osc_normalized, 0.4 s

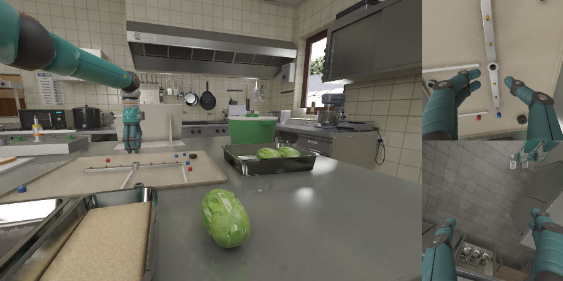R 385 -456 444, 0 0 -100, 0 100 0, 126, tips 0 -75 146, 12 74 147, -12 74 147. L 422 716 91, 4 4 -100, 65 76 6, 41, tips 0 29 145, 12 -29 147, -12 -29 147. Base. Head 45 10. Camera 173 66 227, 70 70 -17, 71 -71 0

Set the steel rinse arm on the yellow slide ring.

[0.000, 0.000, 0.000, 0.000, 0.000, 0.000, -1.00, 0.000, 0.000, 0.000, 0.000, 0.000, 0.000, 0.000, 0.000, 0.000, -0.006, 0.039, -0.154, -0.004, -0.015, 0.201, 0.35, 0.000, 0.000, 0.000, 0.000, 0.000, 0.000, 0.000, 0.000, 0.000, 0.000, 0.000, 0.000, 0.000, 0.000]
